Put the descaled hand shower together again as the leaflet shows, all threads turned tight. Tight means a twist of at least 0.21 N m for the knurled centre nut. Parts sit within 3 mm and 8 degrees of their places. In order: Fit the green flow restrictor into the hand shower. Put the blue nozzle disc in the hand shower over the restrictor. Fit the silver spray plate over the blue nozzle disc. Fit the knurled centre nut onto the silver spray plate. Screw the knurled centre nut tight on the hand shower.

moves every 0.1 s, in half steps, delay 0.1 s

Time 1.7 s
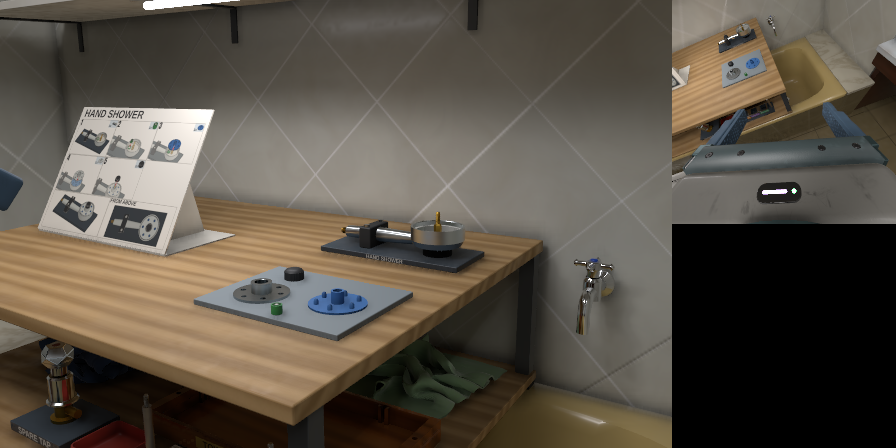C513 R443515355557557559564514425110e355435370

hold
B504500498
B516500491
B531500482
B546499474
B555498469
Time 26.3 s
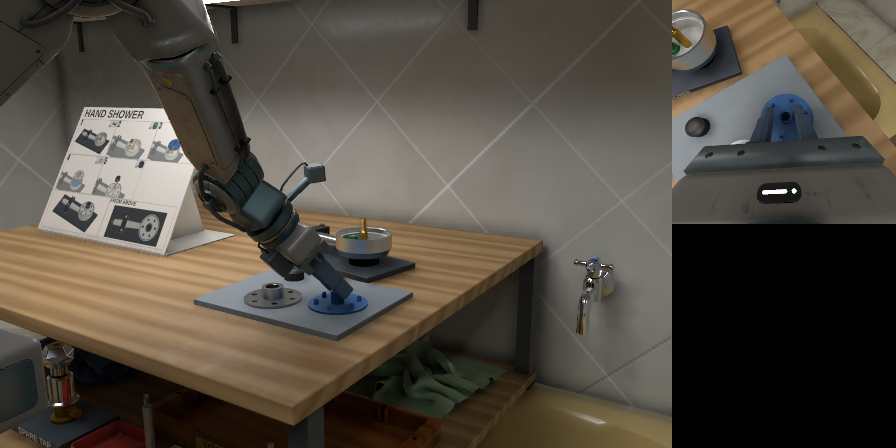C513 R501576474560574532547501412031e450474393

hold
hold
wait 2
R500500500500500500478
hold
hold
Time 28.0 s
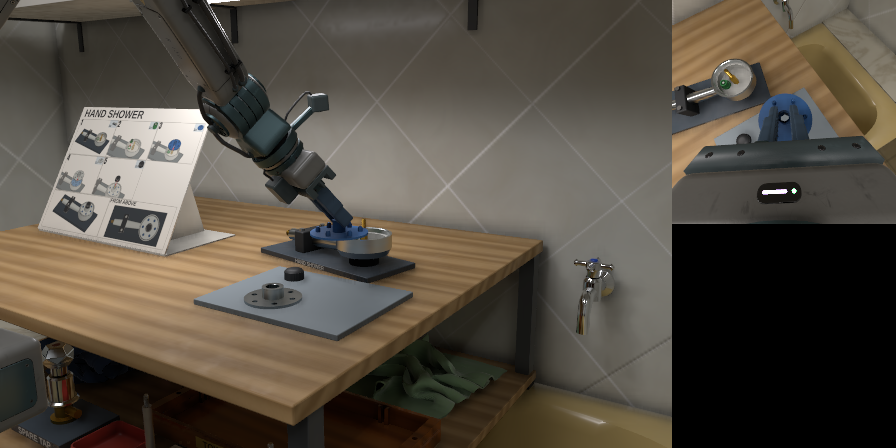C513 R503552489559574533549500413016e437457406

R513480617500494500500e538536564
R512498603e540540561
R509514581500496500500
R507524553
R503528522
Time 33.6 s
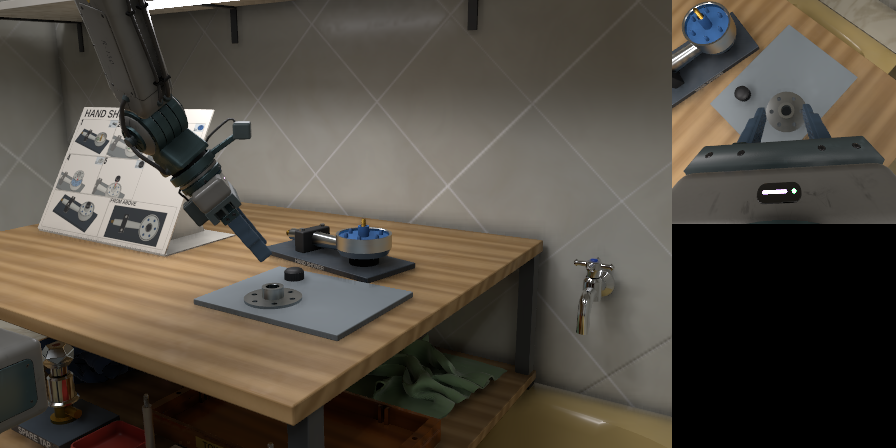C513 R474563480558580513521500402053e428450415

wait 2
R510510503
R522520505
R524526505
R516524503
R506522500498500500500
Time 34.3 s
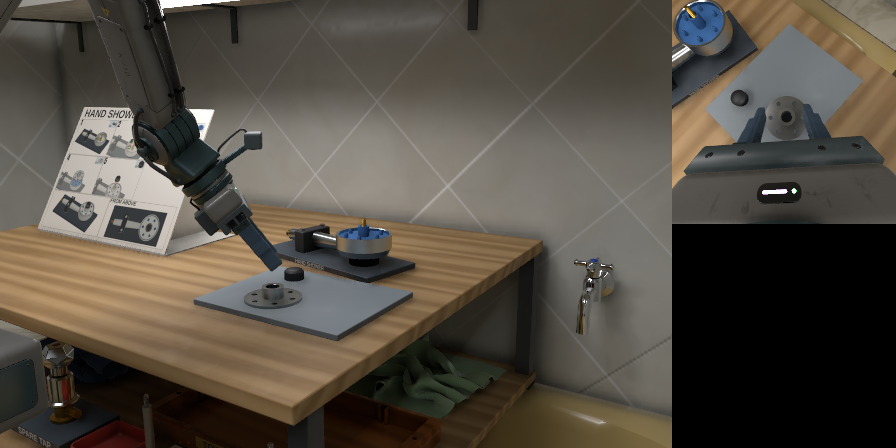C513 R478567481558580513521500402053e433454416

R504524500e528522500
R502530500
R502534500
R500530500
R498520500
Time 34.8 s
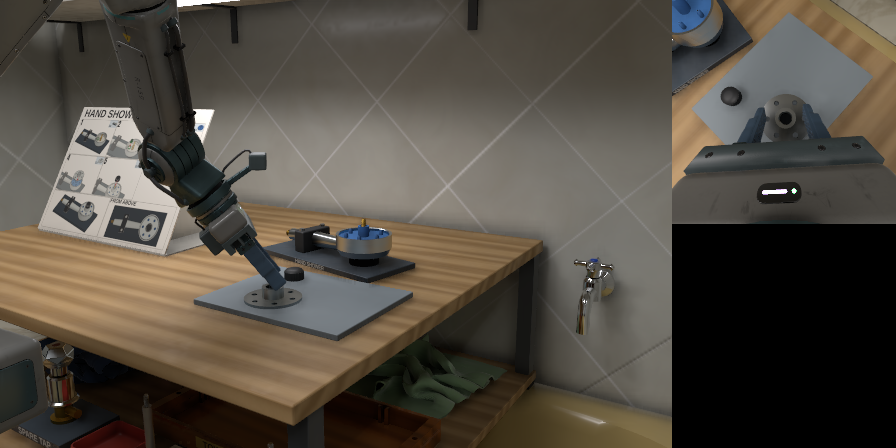C513 R478575481558581512521500402053e440460417

R498510500
R500504500
hold
hold
hold
R500500500500500500466
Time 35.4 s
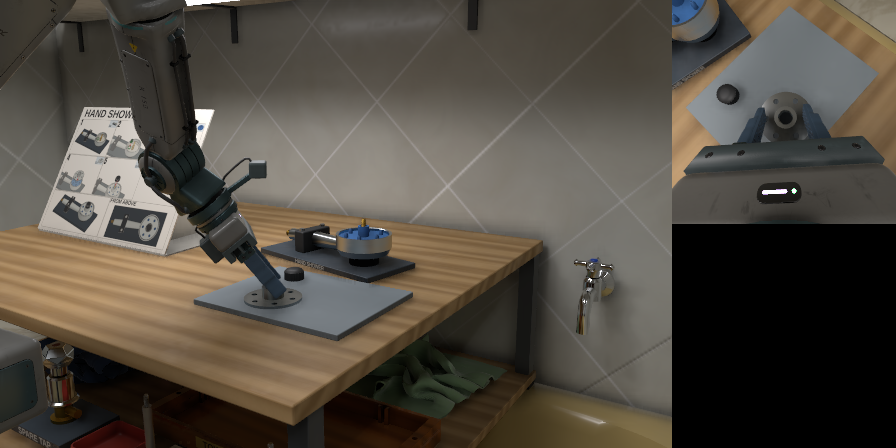C513 R478577481558581512521500402053e443462418

hold
hold
hold
R500496500
R500476500
R500450502500498500500
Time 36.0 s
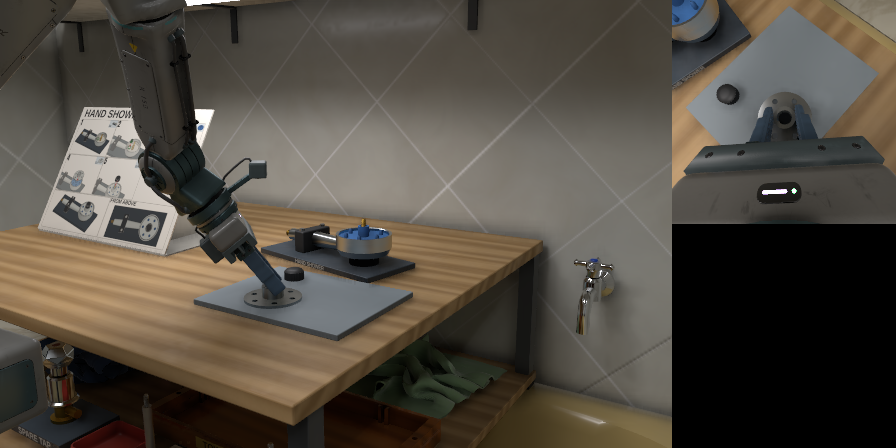C513 R478577481558581512521500402031e443462418

R509426513500494500500
R522416529502488500500e443456486
R545420557502478500500e471478488
R561432578500468500500e504502494
R572448595500462502500e536526500
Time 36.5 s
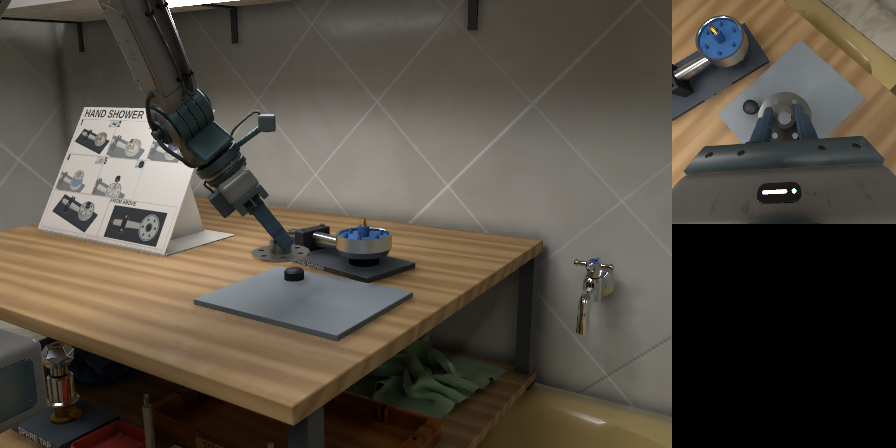C513 R483559487557580518530500405031e431452415

R574460599502460500500e558546504
R576472599502460500500e572562506
R574484597502460498500e577576513
R567496590502462498500
R559508578502468498500
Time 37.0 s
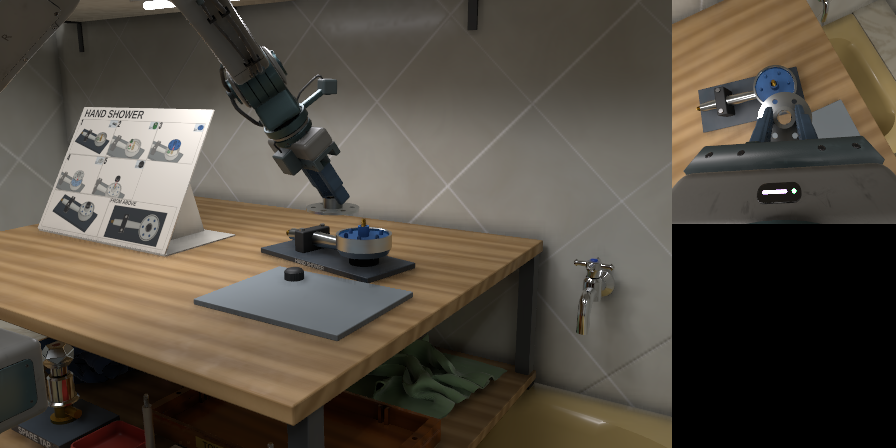C513 R502549512547581536560500420031e446465417

R541522555500478500500
R524536532500486500500
R509534515
R502528504
R498518500
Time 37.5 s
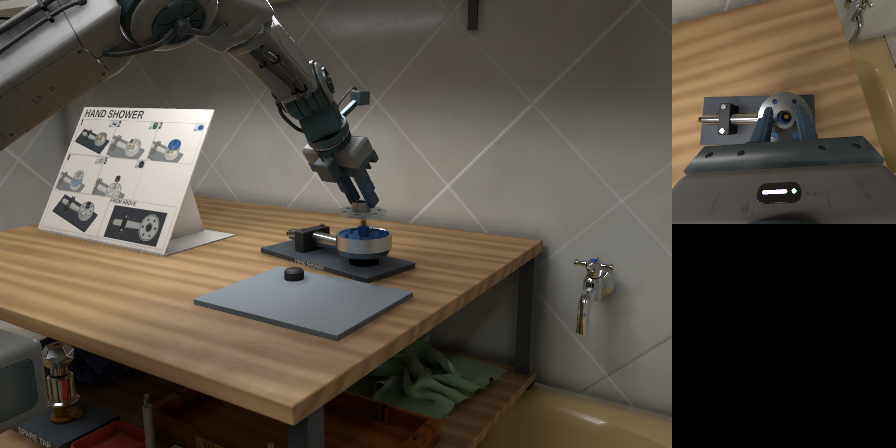C513 R512556524540580544574501432031e457480422

hold
R500502500
hold
hold
hold
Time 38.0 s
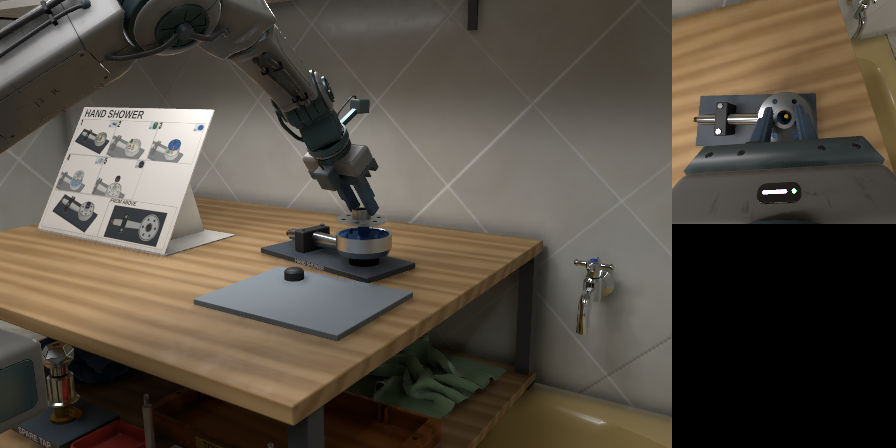C513 R512558524540581544574501432031e458481422

hold
R502500500
R504502500
R504506500
R502506500
R500508500
R500510500
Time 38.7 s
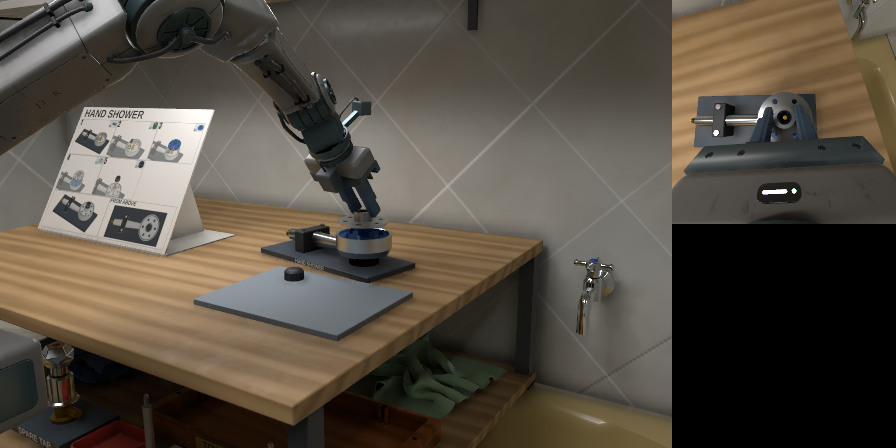C513 R513558524540580544574501432031e458482423

R500512500
R500512500
R500512500
R500512500
R500512500
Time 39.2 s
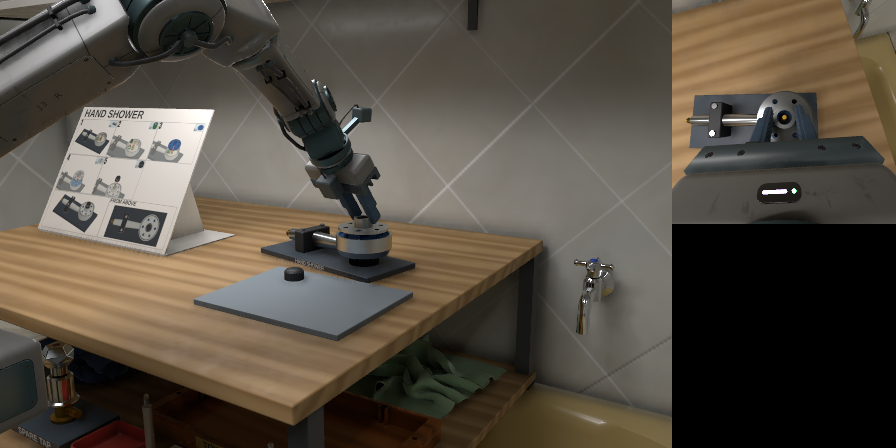C513 R513562524540581544573501432031e459483423

R498510500
R500510500
R500508500
hold
hold
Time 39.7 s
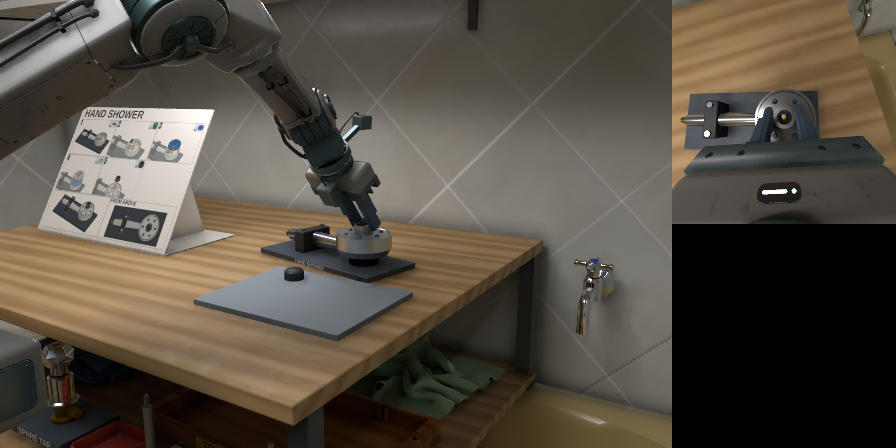C513 R513564524540580544574501432031e459484424

R500500500500502500513
hold
R500500500500500500500
R500500500
R500494500
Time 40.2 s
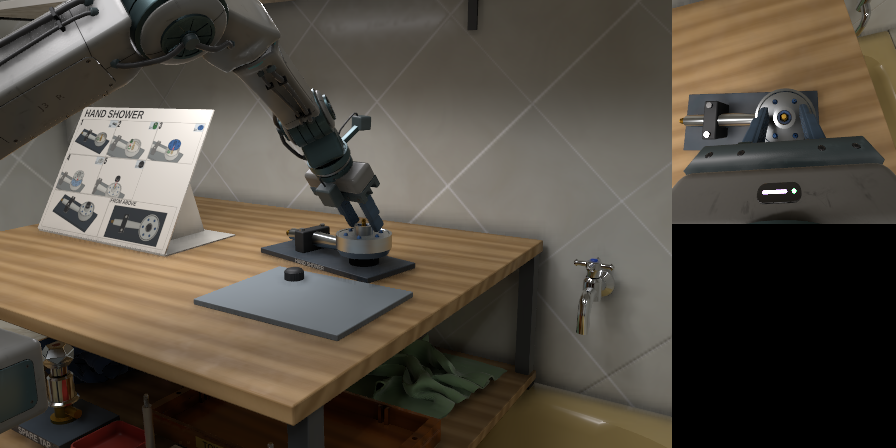C513 R513564524540580544573500432044e459483424

R500472500
R494452502498496502503
R467448510494484506500
R439458518487468511500
R419476515477454515500
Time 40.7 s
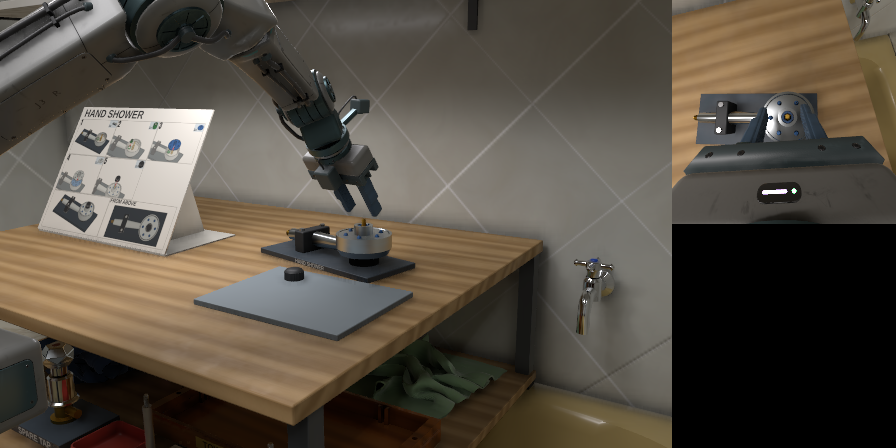C513 R510557525537582544576500435047e458481422

R414494503471444516500
R417506489469438514500
R428508471467438510500
R441512456466438506500
R451516445466438504500
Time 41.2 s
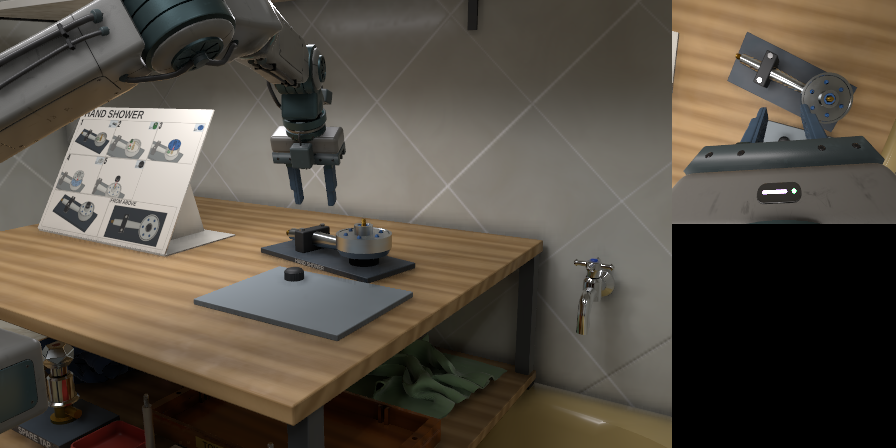C513 R490555524508595532598499478047e460486423

R464520432468442500500e506510494
R474522426470446496500
R486526431474456494500
R495530446480466495500
R500532468488482497500
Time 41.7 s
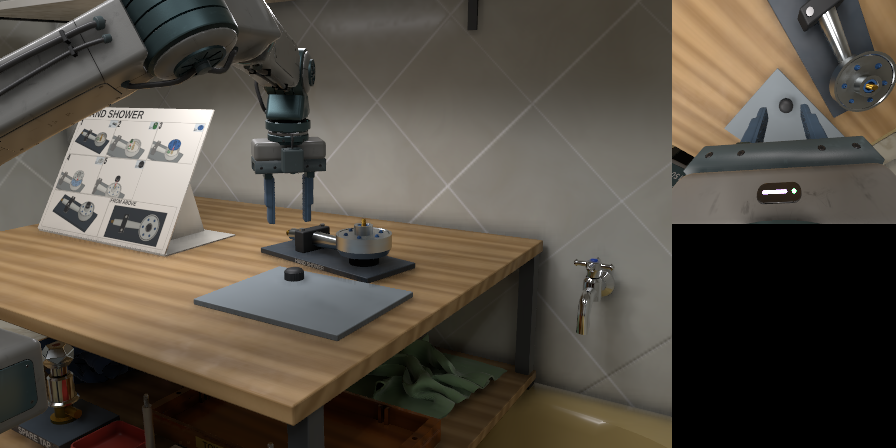C513 R481561507500600503595499530047e461487420

R501528488
R498518500
R500506500500500500500
R500500500
hold
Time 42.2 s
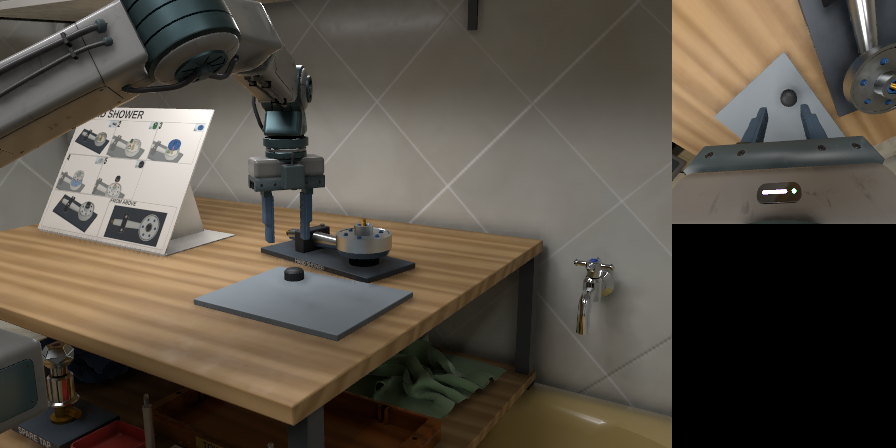C513 R481565504500600500594500535047e462489420

hold
R500500500
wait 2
R506516502
R510530505
R508538504
R504538504
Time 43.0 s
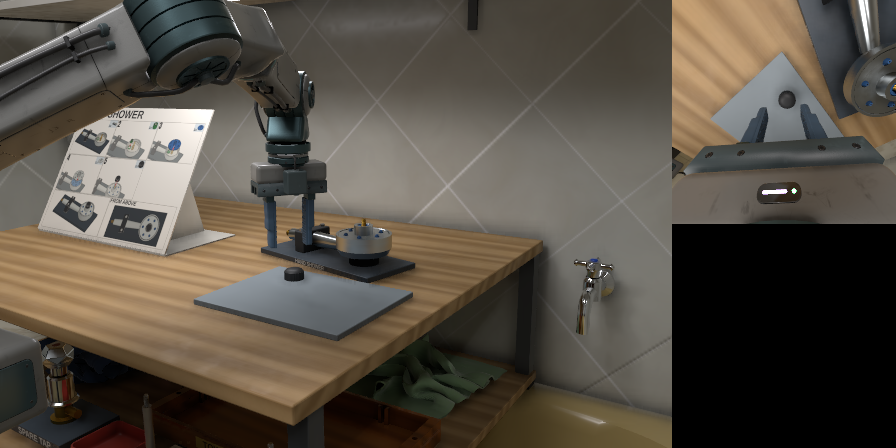C513 R482568504500600500594500535047e463490421

R500538502
R500536502
R500528500
R500522500
hold
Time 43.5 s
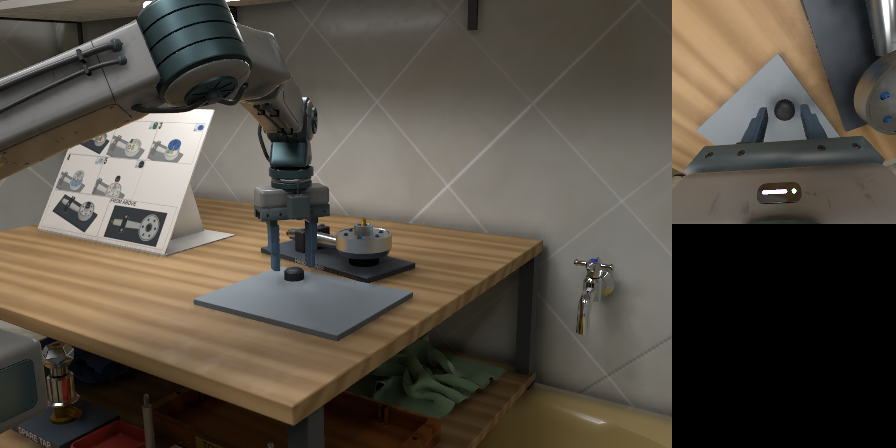C513 R483578505500600500594500535047e465495423

R500504498
hold
hold
hold
R500500500500500500475
hold
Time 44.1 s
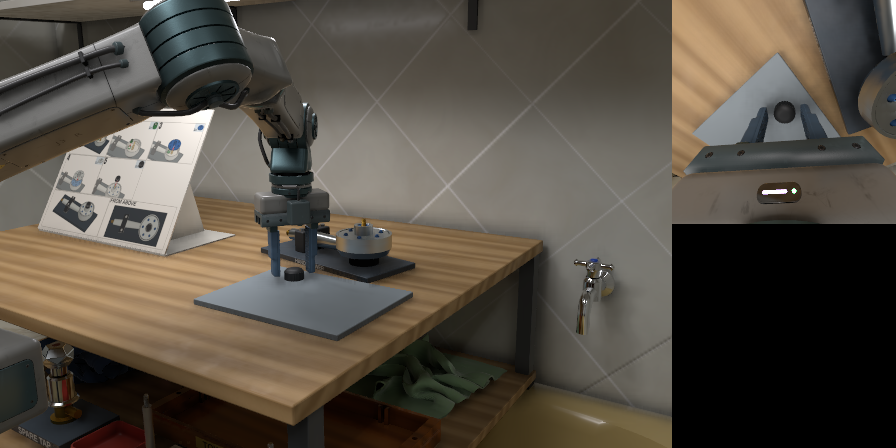C513 R483579505500600500594500535047e465495423

hold
hold
R500486500
R500464500e496488494
R504438502500494500500e493480492
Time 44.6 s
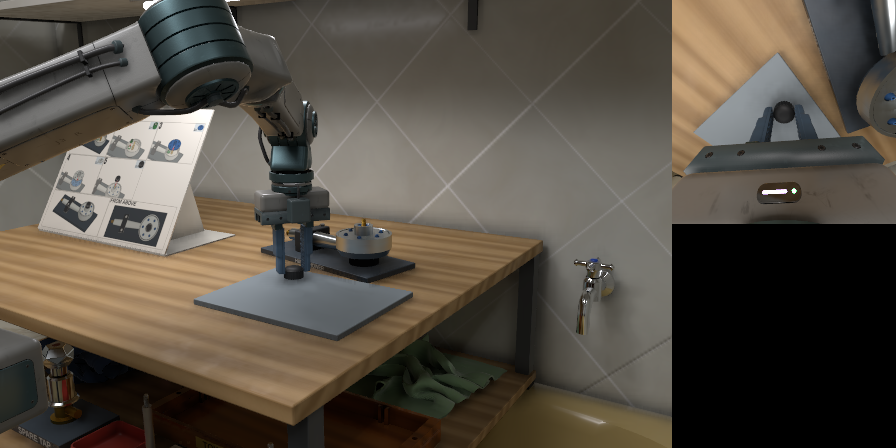C513 R483577505500600500594500535031e465495423

R512420503500480500500
R522418505500464500500
R534428508502448500500
R539446512502436500500
R539460516500432500500
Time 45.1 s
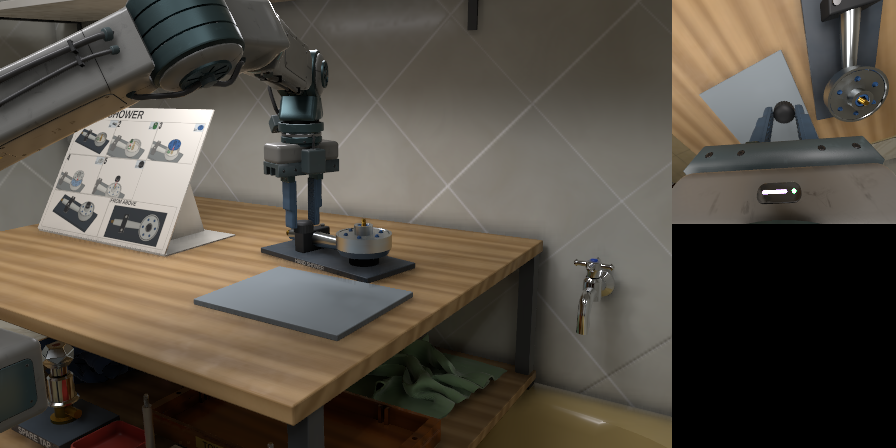C513 R489557506500600500575500566031e463491423

R537470518500432498500
R539476518500432498500
R537480520502432500500
R537484522502432500500
R535486524502432498500
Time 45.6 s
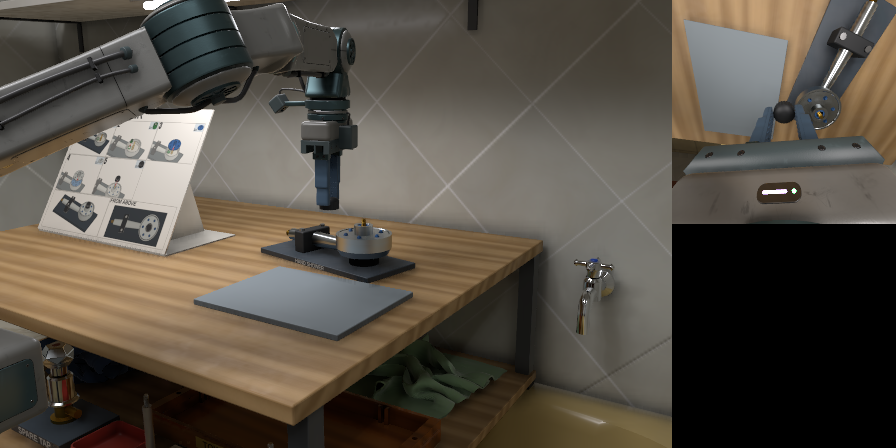C513 R498551511500600500529500596031e464495429

R533490524500432498500
R532492526500434498500
R530496528502434500500
R530498528502434500500
R526502530502436498500
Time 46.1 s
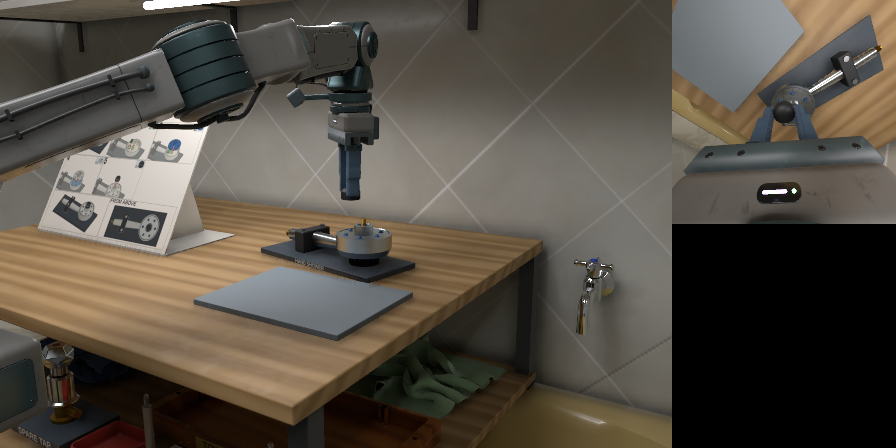C513 R508549518500600501464499593031e463501444

R522510527500446498500
R519516523500456498500
R511522515500470500500
R506526506500486500500
R502520502
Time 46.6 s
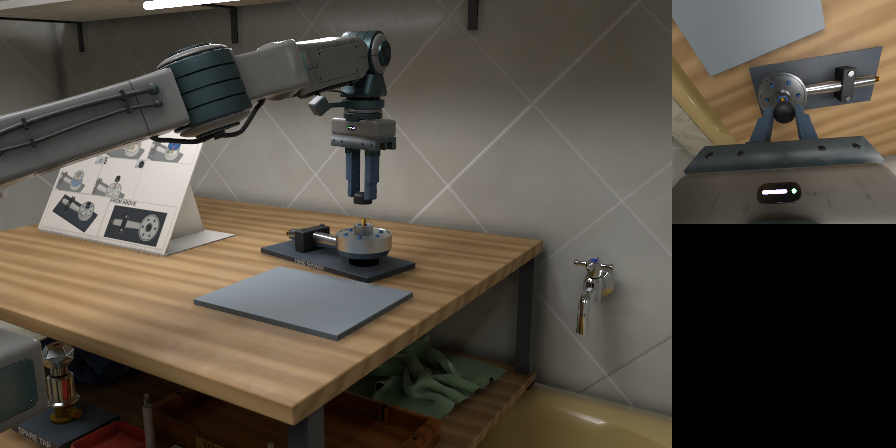C513 R512553523500600500435500576031e460506453

R500510500
hold
R500500500
hold
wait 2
R500506498
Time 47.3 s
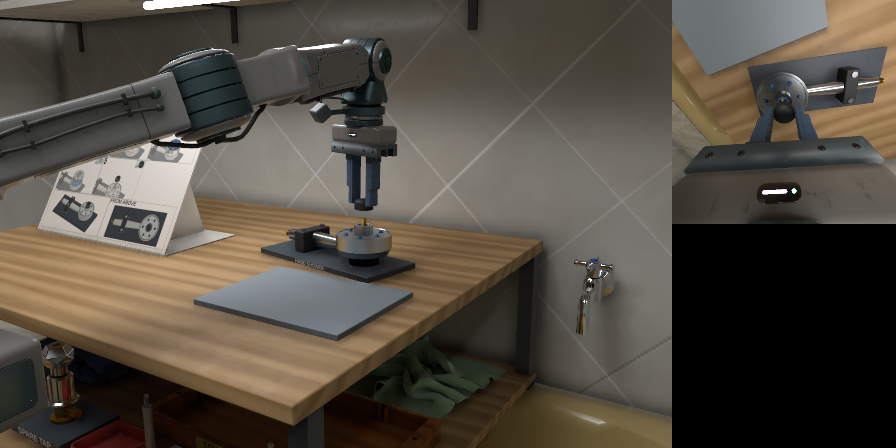C513 R512555523500600500435500576031e461507453

R500512498
R500516498
R500514498
R500514498
R500516500
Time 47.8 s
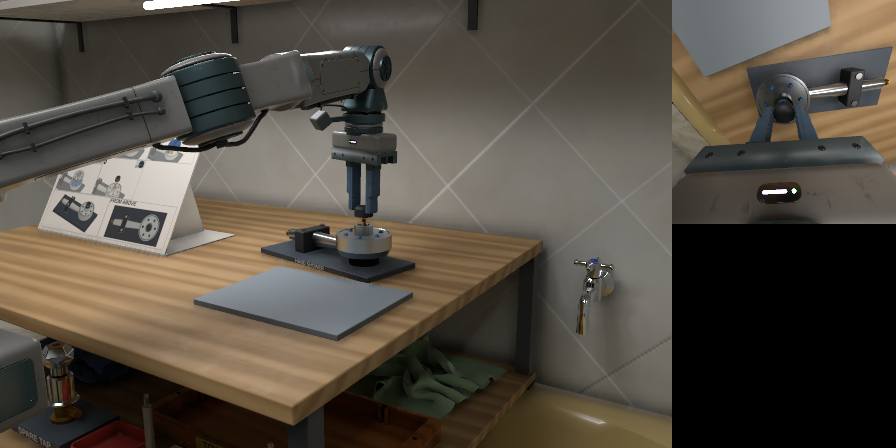C513 R512558523500600500435500576031e462508451

R500514500
R500510500
R500510500
hold
hold
R500500500
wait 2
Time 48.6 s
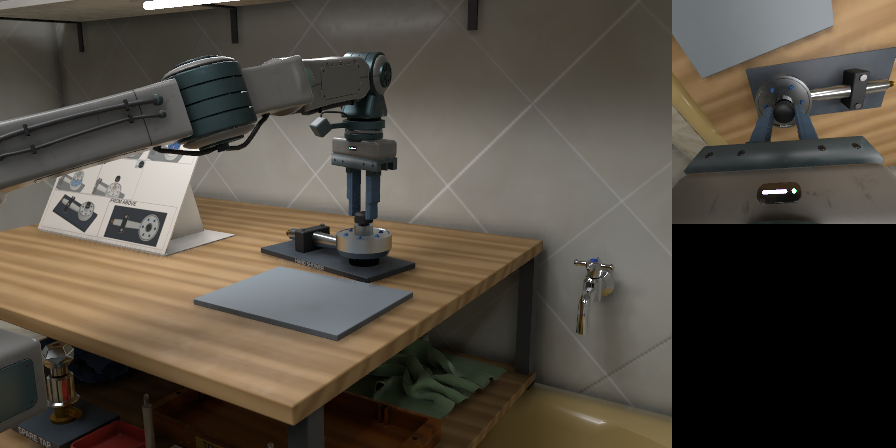C513 R512560523500600500435500576031e462509451

hold
R500502502500532500507
R500504502500568500500
R500504500498596500500
R500504500498612500500
R500504498498618502500
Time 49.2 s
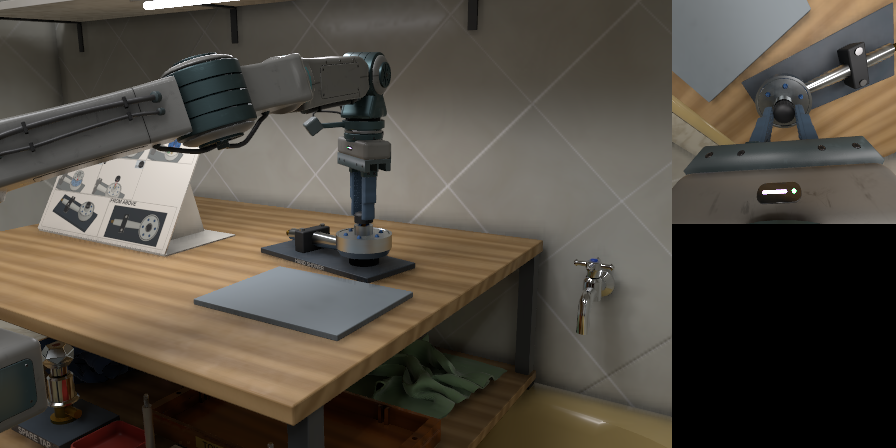C513 R511560523500600500481500598031e462508450

R500504498498620502500
R500504496498620502500
R500504496496620502500
R498504496496620502500
R498504494496622502500
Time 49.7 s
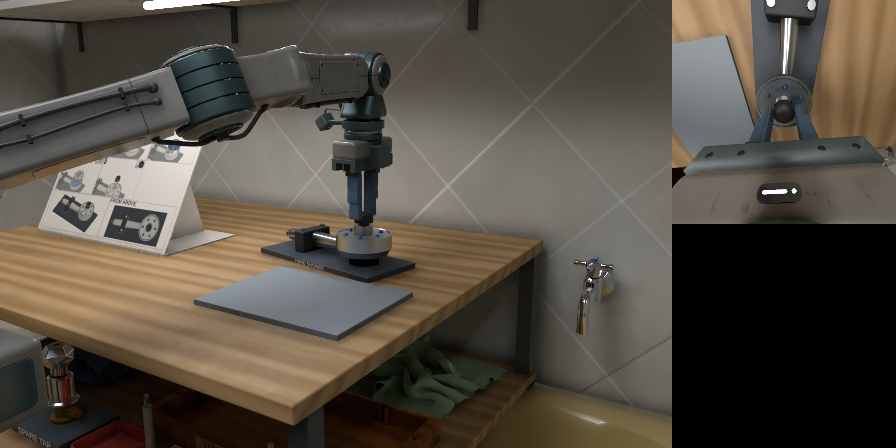C513 R512560523501600501569499572031e461506450

R496504494498620502500
R496504494498620504500
R494504494496620504500
R494502496496620504500
R494502498496620502500e498496502
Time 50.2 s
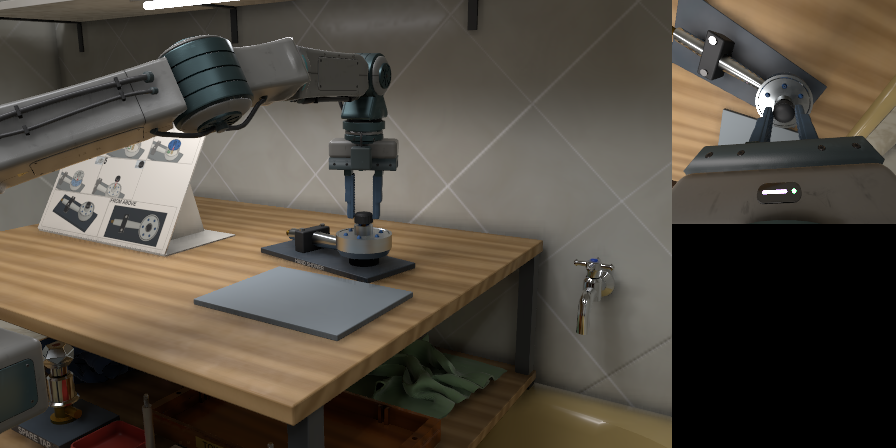C513 R512560523501600501596500473031e461504450

R496502500498620502500
R496502500498620502500
R496502500498620502500
R496502500498620504500
R496502500498620504500
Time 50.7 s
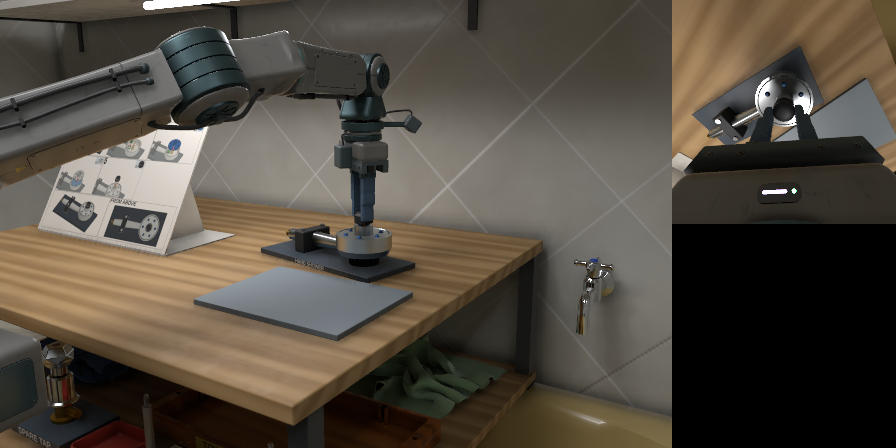C513 R512561523501600501522501402031e460501451

R496502500498620502500
R496502500496620502500
R496502500496620504500
R496502500498620504500
R496502498498620504500
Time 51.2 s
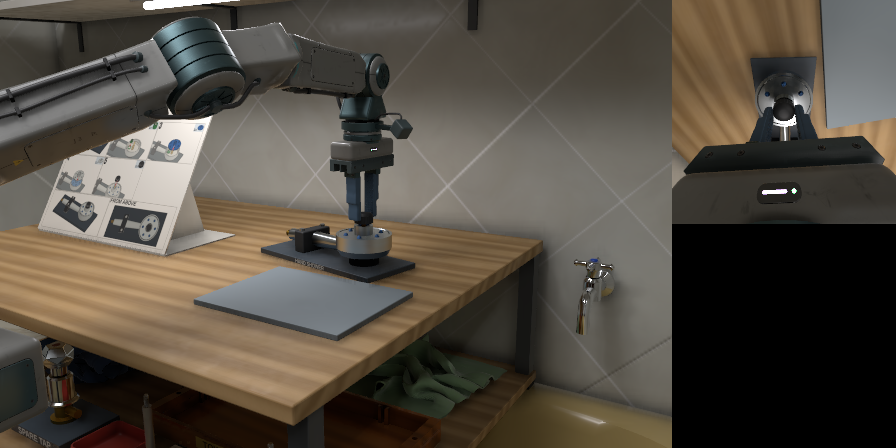C513 R512561523501600501418501443031e458498453

R496502498498618504500
R496502498496606504500
R496502498498586504500
R494502498498552504500
hold
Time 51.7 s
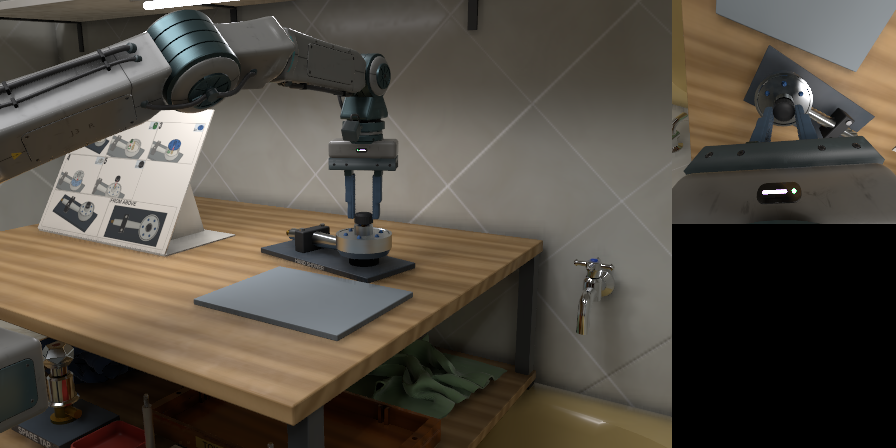C513 R512561523501600501403501525031e456497455

hold
hold
R498498500500500500500
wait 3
R500500500
hold
hold
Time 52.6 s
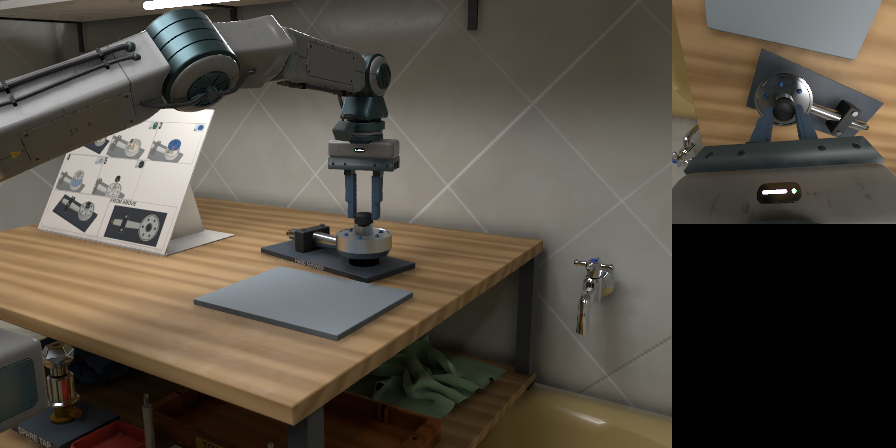C513 R512561523501600501406501534031e456497455

hold
R500500500500500500510
hold
hold
hold
R498500500500492500500
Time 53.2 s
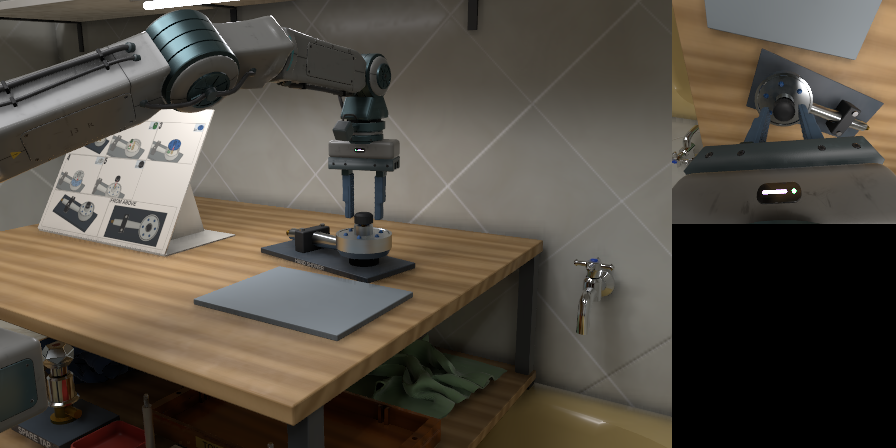C513 R512561523501600501406501534041e456497455

R496500498500464502500
R494502498500432502500
R496502498500404500500
R498500500502390498500
R500498500502384498500
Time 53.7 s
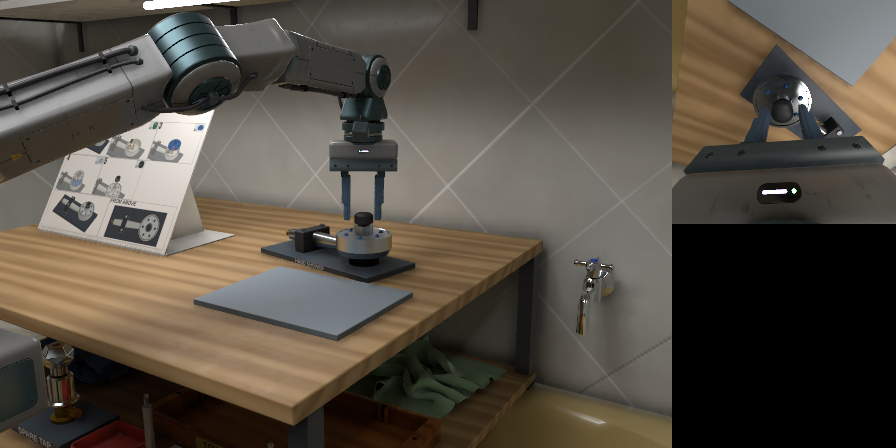C513 R511561523500600500402500480041e457498454

R502498498502384498500
R500500500502382498500
R500500500502382500500
R500500500502382500500
R500500500502384498500
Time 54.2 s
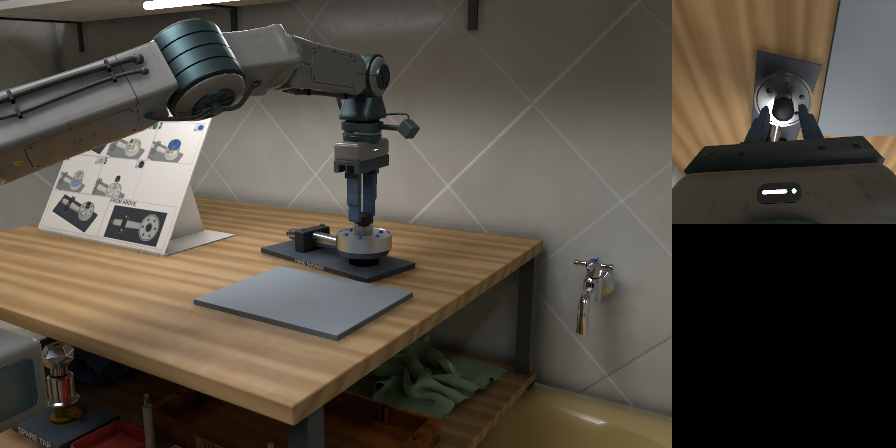C513 R511561523500600500459500409041e458500453

R500498498502384498500
R500498498502382498500
R500500500502382498500
R500500500502382498500
R500500500502382500500
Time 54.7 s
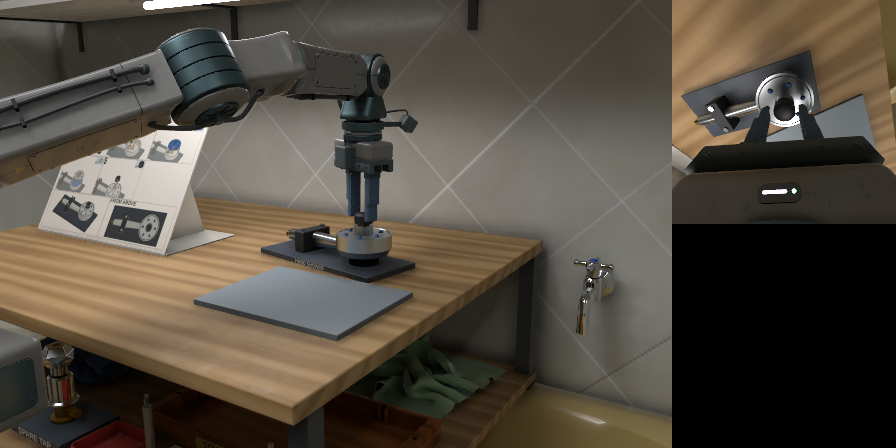C513 R511561523501600501568500426041e460503451

R500500500500382500500
R500500500502384498500
R500498500502384498500
R500498498502382498500
R500500500502382500500
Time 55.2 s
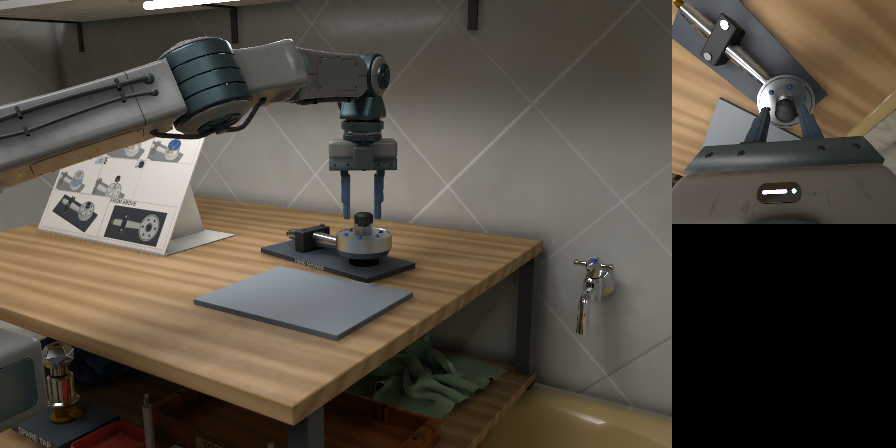C513 R511560523501600500597499523041e461505451

R500500500502382500500
R500500500502382500500
R500498498502382498500
R500498500502386498500
R500500500500398498500
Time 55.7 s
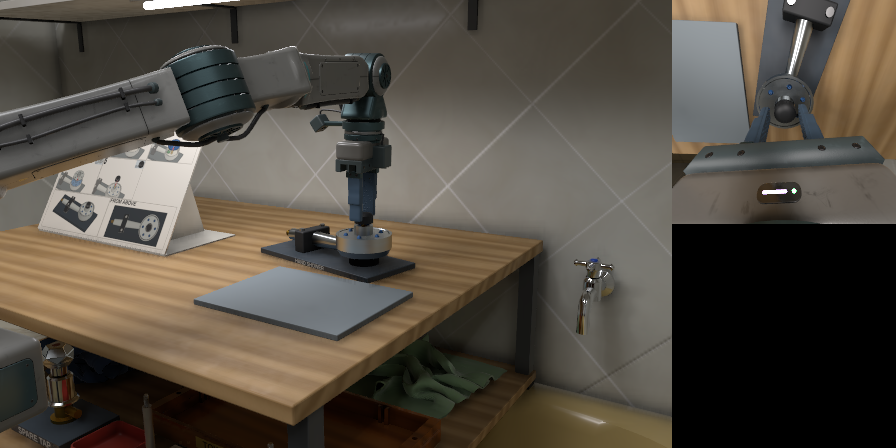C513 R511560523500600501537499593041e462506450

R498500500500418500486
R498500500500454500500
R500500498500484500500
hold
R500500500500508500500
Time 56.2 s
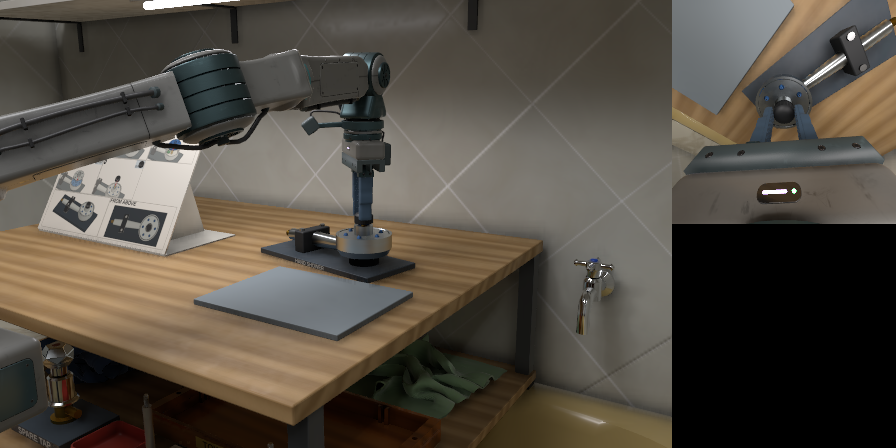C513 R511560523500600500480500598031e462507450

R500500500500536500500
R500500500500568500500
R500500498498596500500
R500500498498610502500
R500500498498616502500
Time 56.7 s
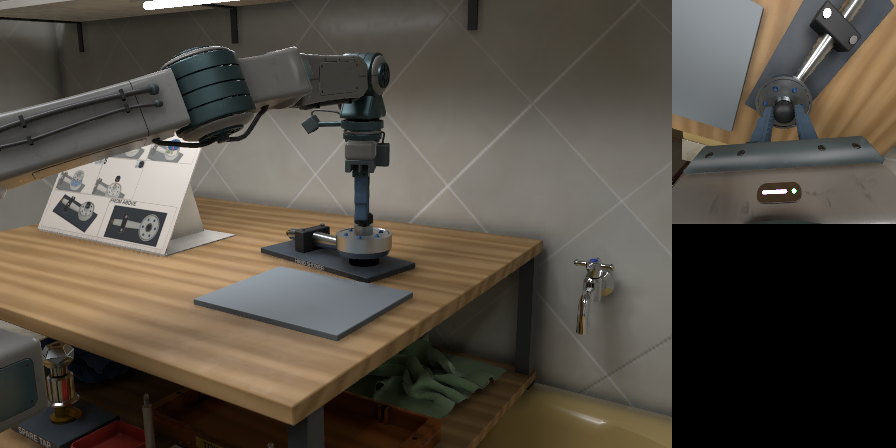C513 R511560523501600501522499597031e462506450

R500500496498618502500
R500500496496618502500
R498502496496618504500e498502504
R498502494496618502500
R496502494496620504500
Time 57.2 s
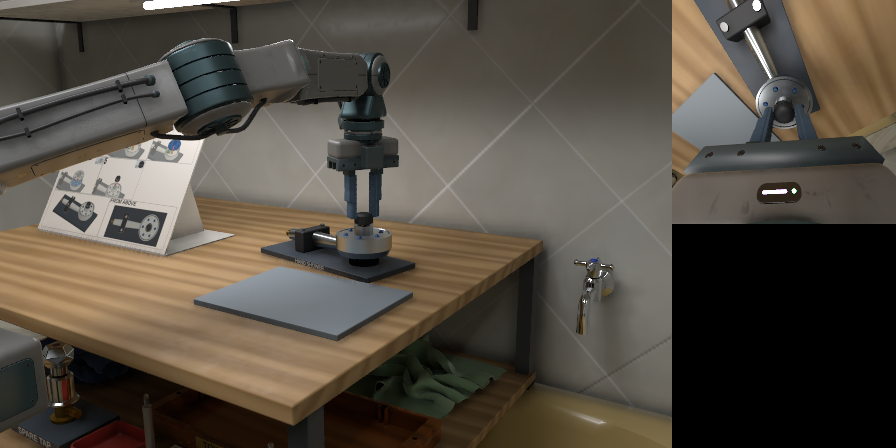C513 R512560524501600501596499529031e461505451

R496502494496620504500
R494502494498618504500
R494502494498618502500
R494502496496618504500
R494500496496618504500
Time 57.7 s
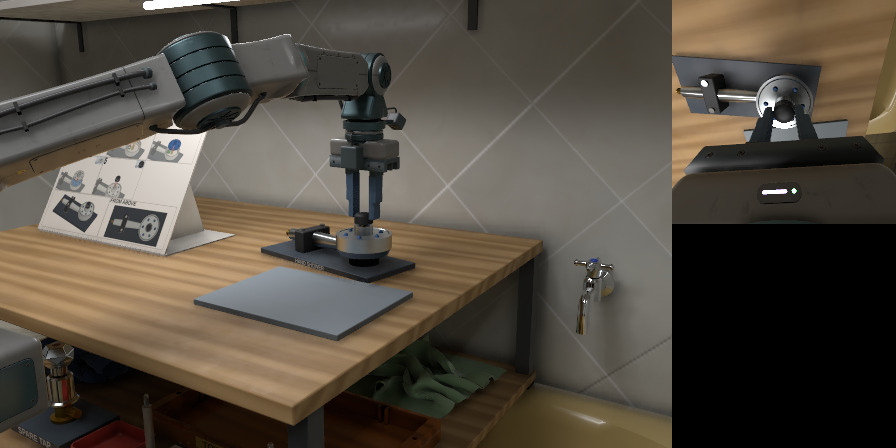C513 R512560523501600502572500430031e460502451

R494500498496618504500
R494500498498618504500
R494500498498618504500
R494500498496616502500
R494500500496616502500
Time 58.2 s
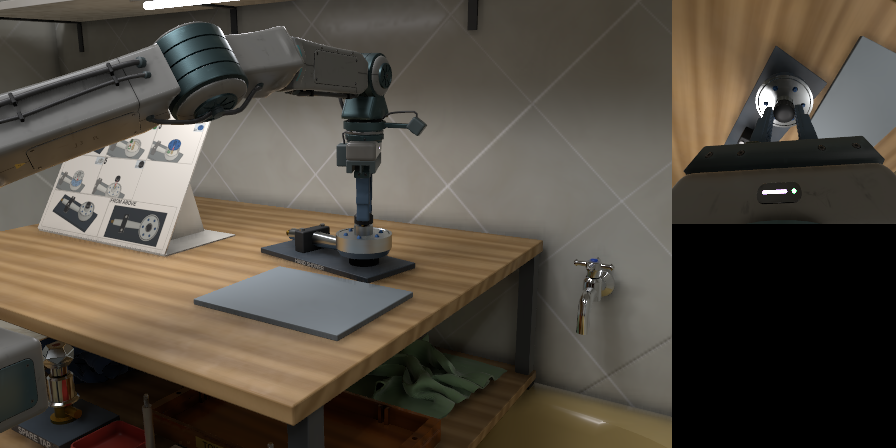C513 R512560523501600501474502403031e459500452

R494500500498618504500
R494502500498618504500
R494502500498618504500
R494502502498614504500
R494502502498602504500
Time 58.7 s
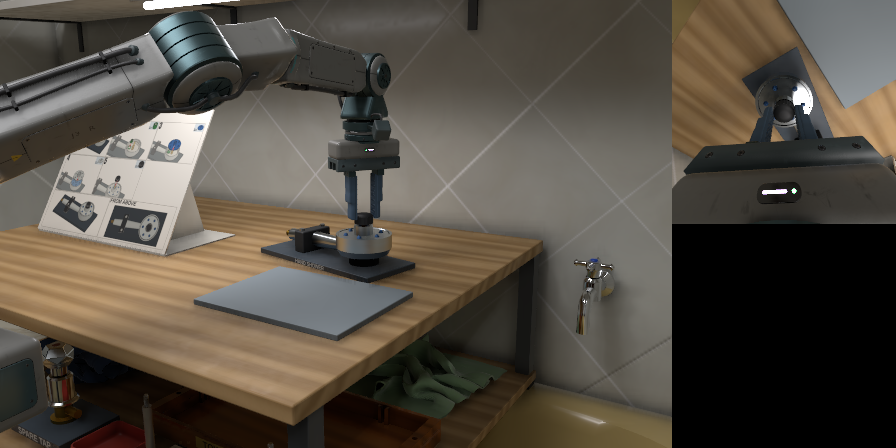C513 R512560523501600501403501475031e457497453

R494502502498582502500
R494502502500548502500
hold
R496502502500502502500
hold
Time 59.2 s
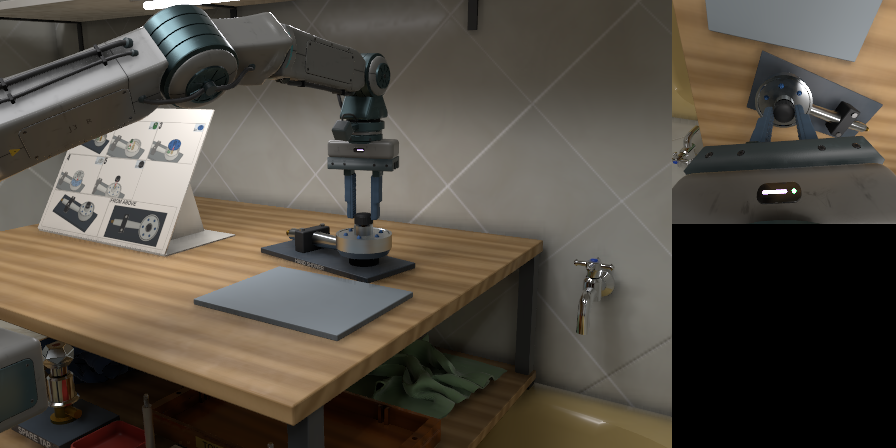C513 R512560523501600501406501534031e456496455

hold
R500500500500500500500
hold
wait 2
R500500500500500500511
hold
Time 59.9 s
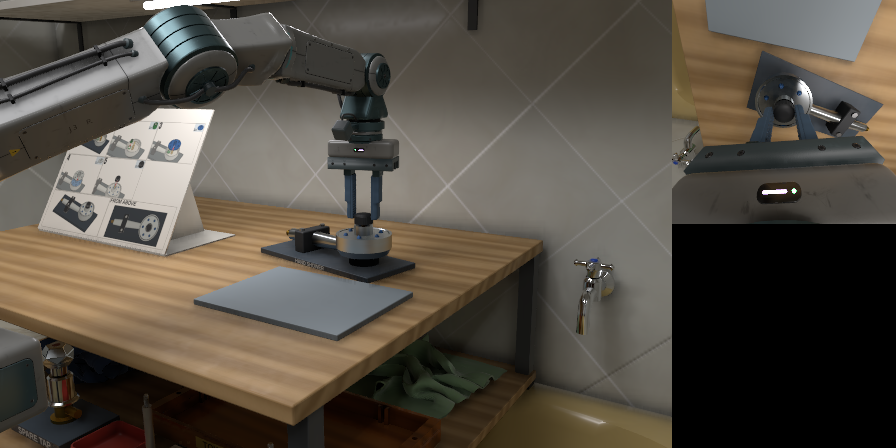C513 R512560523501600500406501534031e456496455

hold
hold
R498500502500496500500
R496500502500468502500
R496500502500436502500
R498500500502410500500
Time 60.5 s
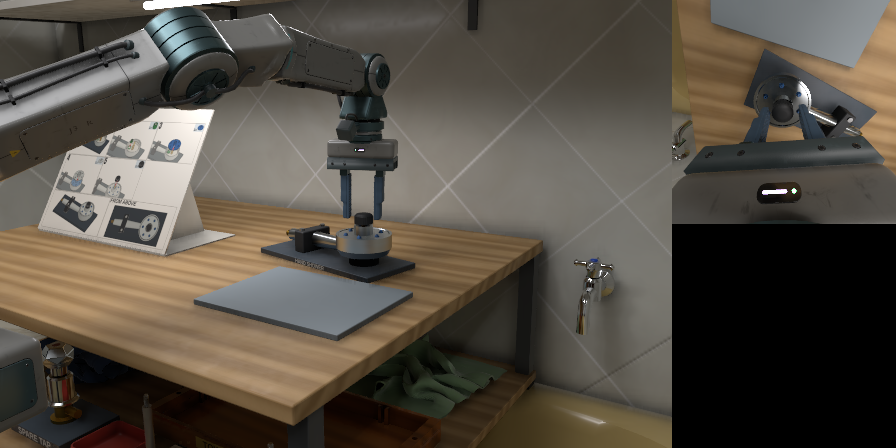C513 R512560523500600500401500512042e456497455

R498500500502392498500
R500500498502384498500
R500500498502382500500
R500500500502384500500
R500500500502384498500
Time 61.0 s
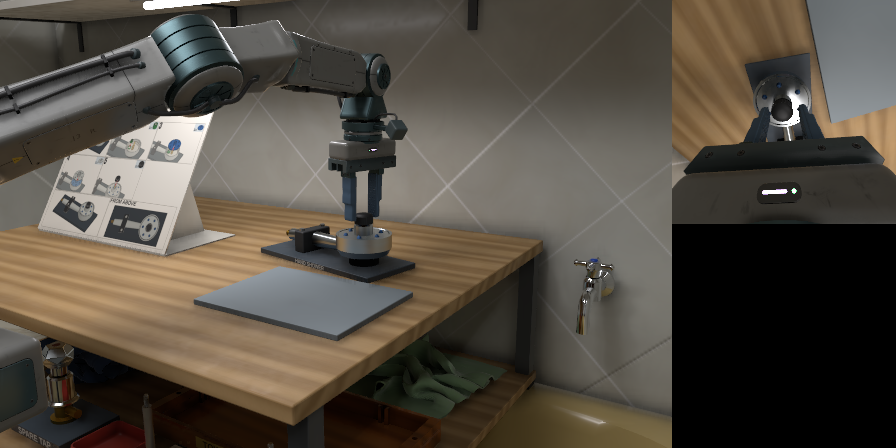C513 R511560523500600500430500429042e458498453

R500500500502382498500
R500500500502382498500
R500498500502382498500
R500498500502382498500
R500500500502382500500
